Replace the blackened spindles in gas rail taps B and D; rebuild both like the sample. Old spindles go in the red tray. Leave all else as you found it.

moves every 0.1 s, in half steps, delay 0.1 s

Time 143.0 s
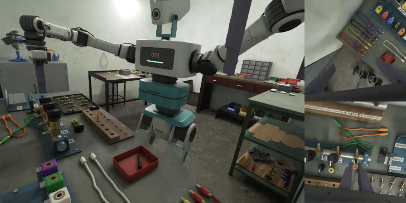C519 R387554418500600500434500575016e399494491 L553509321500600500400500500128e595469378

R575522521
R576546513
R571564505
R558576498e498518495
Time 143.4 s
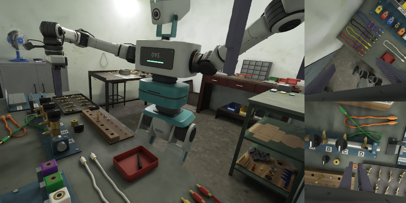C519 R402561421500600500434500575016e397495496 L553509321500600500400500500128e595469378

R547584494
R534588495
R520586497
R510572497
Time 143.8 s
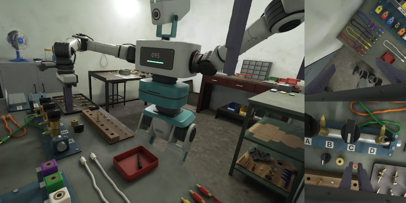C519 R411579421500600501434500575016e397501494 L553509321500600500400500500128e594469378

R503552497
R501530498
R500514500499500502514
R500506500
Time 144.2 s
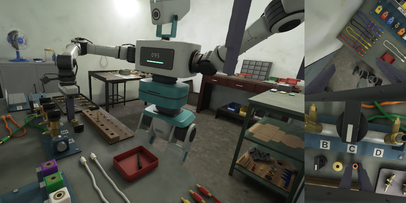C519 R412589420500600500434500575016e397506492 L553509321500600500400500500128e594469378

R500504500
hold
R503504499
hold
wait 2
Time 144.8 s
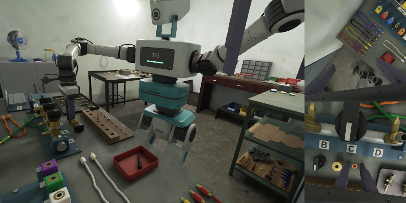C519 R412589420500600500434500575029e397506492 L553509322500600500400500500128e594469378

hold
R503486499
R501464498
R494432500e502468507
R486408503e502460511
R469400503e503460516
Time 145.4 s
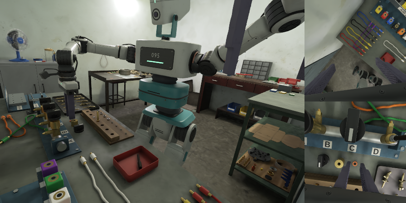C519 R412582420500600500434500575030e397503493 L553509321500600500400500500128e595469378

R451406505e503466514
R432420500e504474506
R417440495
R416476486
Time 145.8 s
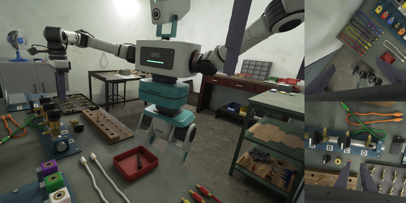C519 R401561421500600500434500575030e397495496 L553509321500600500400500500128e595469378

R425512479
R449542481
R474554488
R489542494
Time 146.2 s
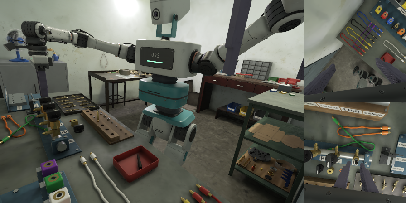C519 R386562417501600500434500575030e398497491 L553509321500600500400500500128e595469378

R497524497500500500470
R500510500
R502506501
R500502500
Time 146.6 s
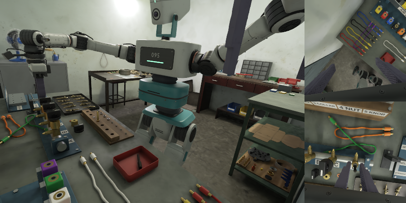C519 R385568417501600500434500575018e398500490 L553509321500600500400500500128e595469378

hold
hold
hold
hold
R500486500
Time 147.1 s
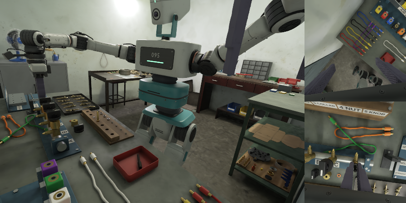C519 R385568417500600500434500575011e398500490 L553509321500600500400500500128e595469378

R500466500
R500442500
R504430501
R519444513
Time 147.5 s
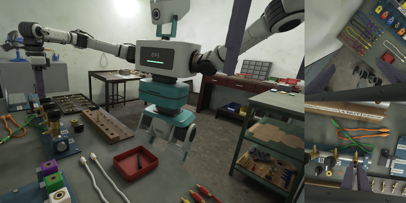C519 R385559417500600500434500575011e398497490 L553509321500600500400500500128e595469378

R537470526e498480529
R556506538
R571542543
R566574535
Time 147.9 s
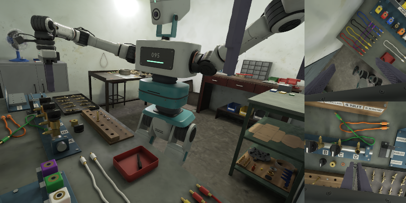C519 R394555423499600500434500575011e398493496 L553509321500600500400500500128e595469378

R550592525
R535604515
R523604508e496530500
R511588504
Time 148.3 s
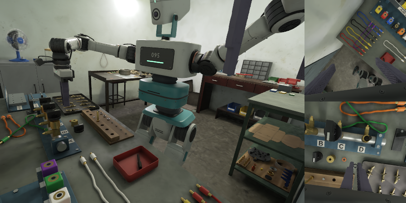C519 R405576428500600501434500575011e396501502 L553509321500600500400500500128e595469378

R504564500
R501536498
R498516499499500502513
R500506500
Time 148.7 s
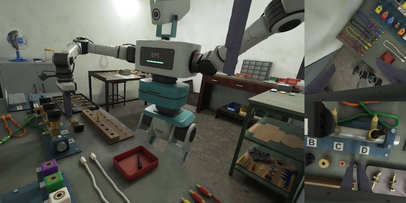C519 R405588428500600500434500575011e395505501 L553509321500600500400500500128e595469378

R500504500
R500502500
hold
hold
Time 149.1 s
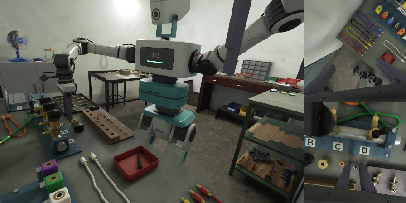C519 R405589428500600500434500575024e395506501 L553509321500600500400500500128e595469378

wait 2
R500486500
R500468500
R498442499
R492420497
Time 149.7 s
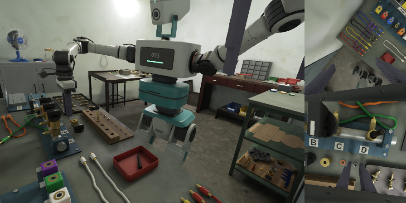C519 R405584428500600500434500575024e395504501 L553509321500600500400500500128e594469378

R483408494
R472408490
R458418482
R444432473e510470474
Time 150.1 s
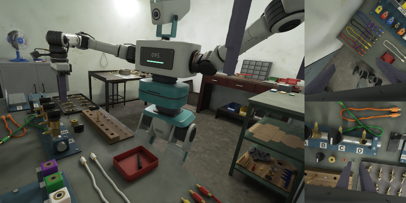C519 R400564426500600500434500575024e396498502 L553509321500600500400500500128e594469378

R435460461
R433488456
R450516467
R473532481
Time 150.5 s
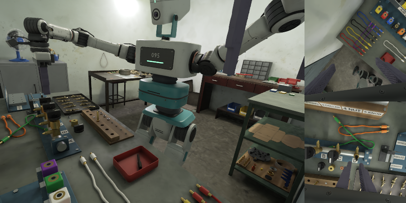C519 R387557418500600500434500575024e398495493 L553509321500600500400500500128e595469378

R488530493
R496520499499502502476
R500510500
R500506500500500500500
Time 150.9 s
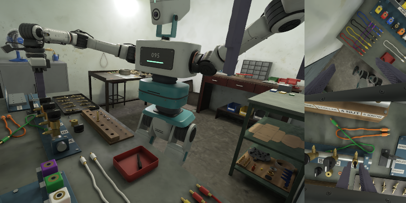C519 R385562417500600500435500576024e398497490 L553509321500600500400500500128e595469378

hold
hold
hold
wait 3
R500488500
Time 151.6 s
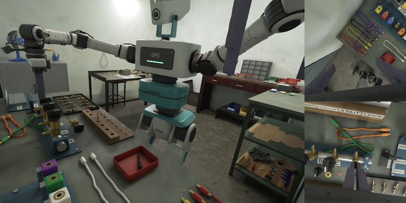C519 R385563417500600500434500575007e398497490 L553509321500600500400500500128e594469378

R500474500
R500458500
R504450501
R521454508
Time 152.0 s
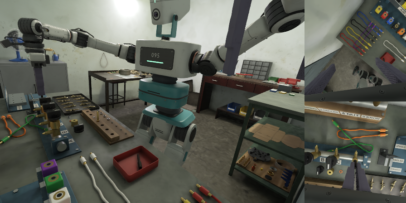C519 R385556417500600500434500576007e399495490 L553509321500600500400500500128e594469378

R542464513
R569476510496496499500
R591484502492490497500e498486527
R600490488488482498500
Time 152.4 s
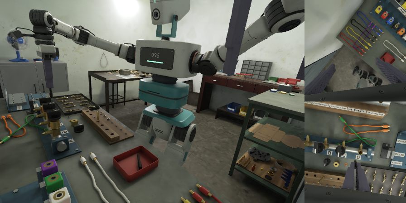C519 R396549419500600498433501574007e399492494 L553509321500600500400500500128e594469378

R601494475484476496500
R599498464480474497500
R598500455480474497500
R595502450481474499500e506494477
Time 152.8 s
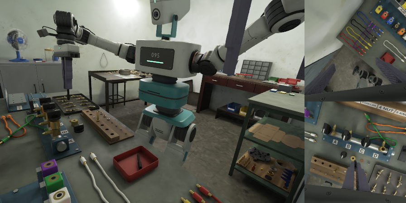C519 R418548412502599485421511560007e399491495 L553509321500600500400500500128e594469378

R592504447478474501500
R589504443478474501500
R587506438480474501500
R586506436480476503500
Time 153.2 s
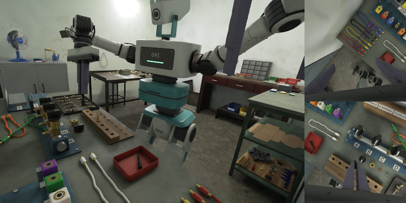C519 R438549400505596471410517541007e401490488 L553509321500600500400500500128e594469378

R586508436477476504500
R582508434476476506500e524500447
R579510431478476507500e530500443
R577514430478478507500e532506442
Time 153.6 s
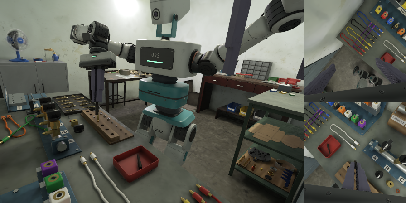C519 R457551386508590458404518521007e405491476 L553509321500600500400500500128e595469378

R578516428478478507500e534512442
R574516427478478509500e539514440
R571520428477478511500e540518442
R569526428477478511500e543518446
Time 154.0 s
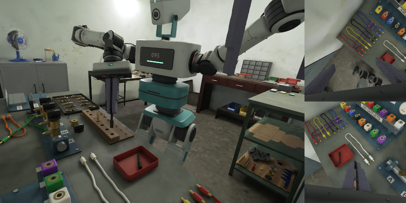C519 R474554370511583445401514501007e413493462 L553509321500600500400500500128e594469378

R566530426477480511500e548526445
R559538432476482513500
R549546441479484511500
R530544460485490507500
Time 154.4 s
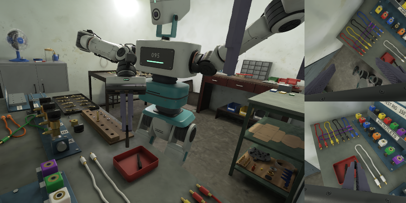C519 R489562355513574434401504484007e424499450 L553509321500600500400500500128e594469378

R511534481492496504500
R500518494
hold
hold
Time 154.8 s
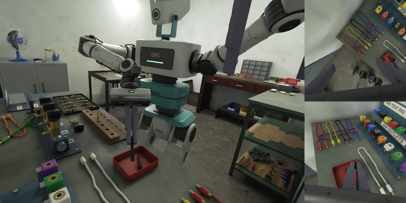C519 R492568351514571431402500481007e428504446 L553509321500600500400500500128e594469378

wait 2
R500516500
R500534500
R500546500
R499546502
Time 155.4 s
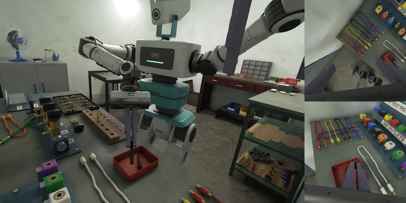C519 R492572350513571431402500481007e428506446 L553509321500600500400500500128e594469378

R501534503
R500516500500500500518
R500506500
R500504500
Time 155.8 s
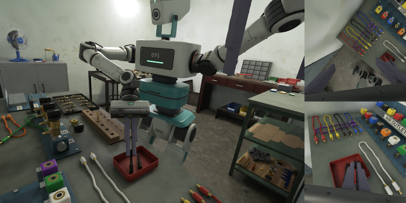C519 R492579351513571431402500481007e428511445 L553509321500600500400500500128e594469378

hold
hold
hold
hold
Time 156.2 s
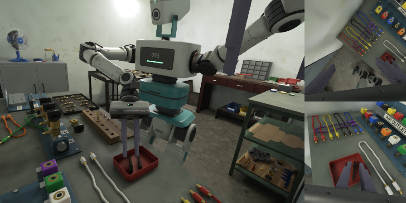C519 R491580351513571431402500481025e428511445 L553509321500600500400500500128e594469378

hold
R500496500
R499482504
R491468512505504498500
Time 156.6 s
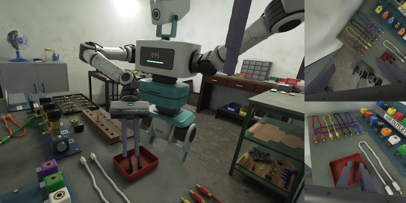C519 R492579351513571431402500481025e428511445 L553509321500600500400500500128e594469378

R473452533516514491500
R457442554527526484500
R447448574535532481500
R439460584539534482500
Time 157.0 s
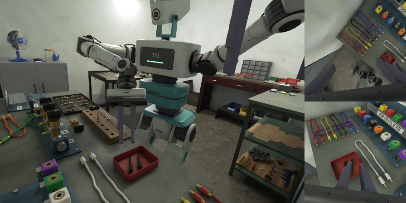C519 R486569357511577438401508492025e424503449 L553509321500600500400500500128e594469378

R433472590538536484500
R432480592537538486500
R431488594536540488500
R430492596538542490500
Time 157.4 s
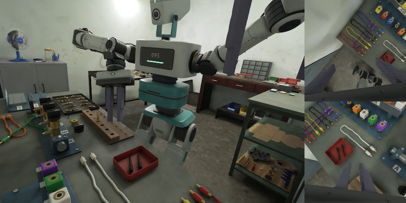C519 R472562377508590458404519523025e415496459 L553509321500600500400500500128e595469378

R428498597536542494500
R429504595536542496500e475482544
R429512593536542501500
R435518589533540502500
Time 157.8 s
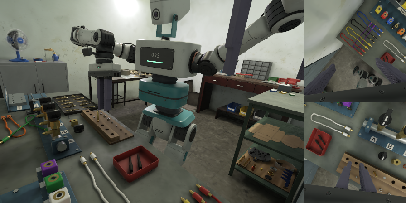C519 R457561398504598481418514555025e408493470 L553509321500600500400500500128e595469378

R453524564525532503500
R472526536516520502500
R487516517508510501500
hold
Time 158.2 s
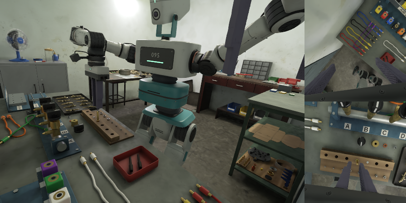C519 R447566412501600499433502574025e405493475 L553509321500600500400500500128e595469378

hold
R500500500
R500502500
R502512501
R502522501
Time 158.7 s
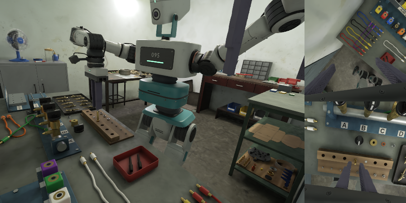C519 R446567412500600500434500575025e405493475 L553509321500600500400500500128e595469378

R500532500
R500536500
R500530500
R500518500500500500476
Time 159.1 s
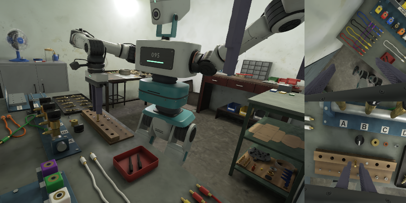C519 R446573412500600500434500575025e404497474 L553509321500600500400500500128e595469378

R500508500
R500504500
hold
hold
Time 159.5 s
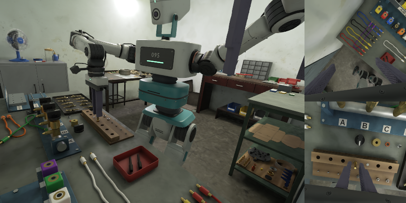C519 R446576412500600500434500575017e404498474 L553509321500600500400500500128e595469378

hold
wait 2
R500490500
R500480500
R500468500
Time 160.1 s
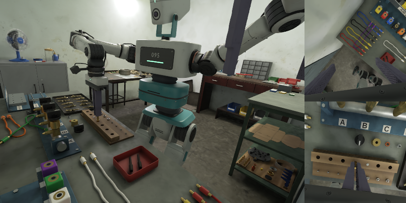C519 R446575413500600500434500575007e404498474 L553509321500600500400500500128e595469378

R497456501
R479448505
R457444507e493474530
R431450513502500501500e489476541
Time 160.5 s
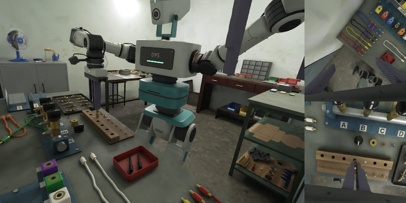C519 R444566413500600500434500575007e404494477 L553509321500600500400500500128e595469378

R415458518
R406466517
R403470513
R400476510
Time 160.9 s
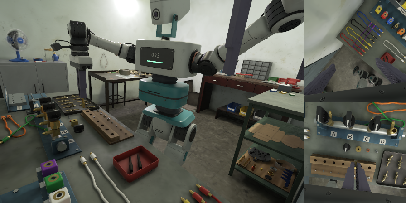C519 R427556416500600500434500575007e401491487 L553509321500600500400500500128e595469378

R398480509
R399486508
R401490504
R403496498
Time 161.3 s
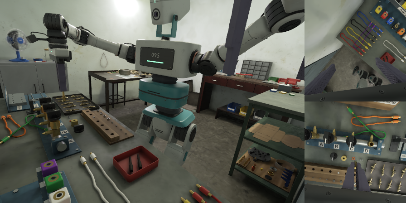C519 R405552418501600500434500575007e399493493 L553509321500600500400500500128e595469378

R409502492e503500486
R438512490
R467516490
R488512493
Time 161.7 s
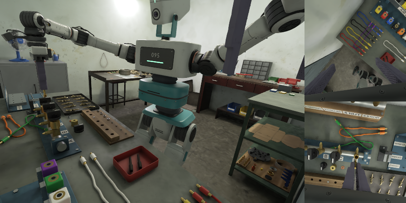C519 R386552418501600501434500575007e399493491 L553509321500600500400500500128e595469378

hold
hold
hold
R500508500
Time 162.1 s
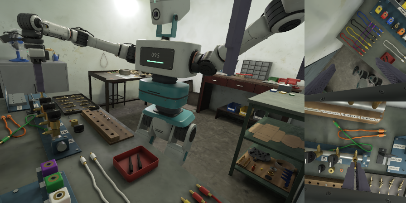C519 R385554417500600500434500575007e399494490 L553509321500600500400500500128e595469378

R501516498
R500520500
R500516500
R500510500
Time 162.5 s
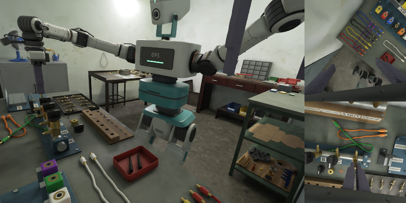C519 R385556417500600500434500575007e399495490 L553509321500600500400500500128e595469378

hold
hold
hold
R500516500
R500530500
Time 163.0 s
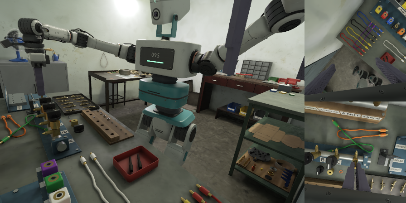C519 R385558417500600500434500575007e399496490 L553509321500600500400500500128e595469378

R500526500
R500514500498500499518
R500508500
R499504502500500500500
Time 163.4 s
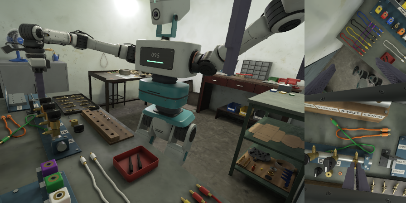C519 R385563416500600500434500575007e398498490 L553509321500600500400500500128e595469378

R500502500
hold
hold
hold
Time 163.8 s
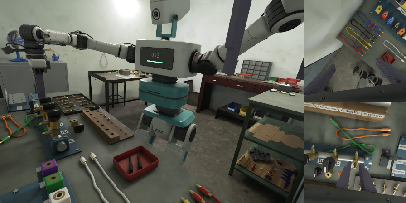C519 R385563417500600500434500575025e398498490 L553509321500600500400500500128e595469378

hold
hold
hold
hold
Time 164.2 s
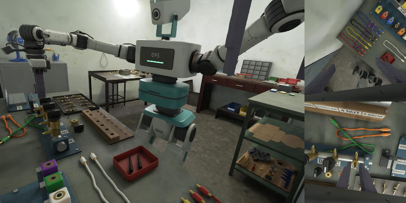C519 R385563417500600500434500575025e398498490 L553509321500600500400500500128e595469378

hold
R500486500
R501474503
R514468509
R528474521
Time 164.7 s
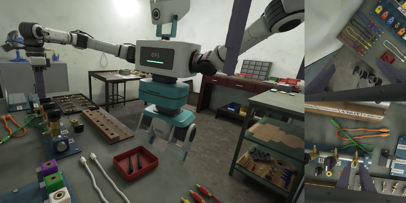C519 R385560417500600500434500575025e398497491 L553509321500600500400500500128e595469378

R550494533
R566518541
R567544538e492510540
R560566528e494514528
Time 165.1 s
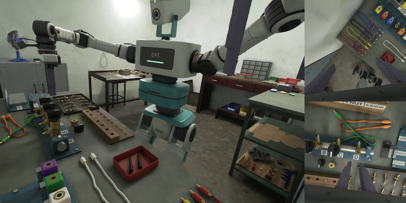C519 R395559423499600500434500575025e397497498 L553509321500600500400500500128e595469378

R544578519
R530578511
R515560506
R504540501
